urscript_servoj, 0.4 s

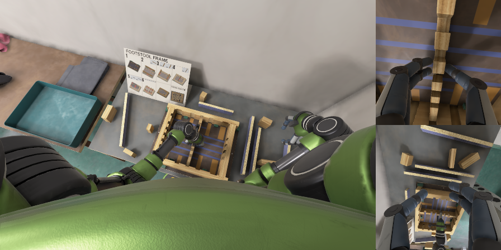R joints 53 -13 140 30 -97 141, 303 -422 1114, 0 0 -100, -100 3 0, 42, tips 0 -30 145, 12 29 147, -12 29 147. L joints -36 -3 79 39 -66 96, 338 -39 817, 2 4 -100, -29 -96 -4, 23, tips 0 20 145, 12 -20 146, -12 -20 146. Torso joints 799. Base. Head 0 69. Camera 88 -1 1778, 36 0 -93, 0 -100 0
servoj([0.9173, -0.2350, 2.4348, 0.5231, -1.6925, 2.4553]) # right
rq_move(171) # right
set_thumb([0.000, -0.030, 0.145]) # right
set_index([0.012, 0.029, 0.147]) # right
set_middle([-0.012, 0.029, 0.147]) # right
servoj([-0.6321, -0.0597, 1.3803, 0.6758, -1.1583, 1.6771]) # left
rq_move(209) # left
set_thumb([0.000, 0.020, 0.145]) # left
set_index([0.012, -0.020, 0.146]) # left
set_middle([-0.012, -0.020, 0.146]) # left
set_torso([0.799])
set_base([0.000, 0.000, 0.0000])
set_head([-0.0017, 1.2005])

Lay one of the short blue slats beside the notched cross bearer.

servoj([1.0193, -0.0771, 2.3133, 0.7617, -1.9240, 2.1286]) # right
rq_move(202) # right
set_thumb([0.000, -0.020, 0.144]) # right
set_index([0.012, 0.020, 0.145]) # right
set_middle([-0.012, 0.020, 0.145]) # right
servoj([-0.6342, -0.0962, 1.5609, 0.6424, -1.2711, 1.7730]) # left
rq_move(206) # left
set_thumb([0.000, 0.021, 0.146]) # left
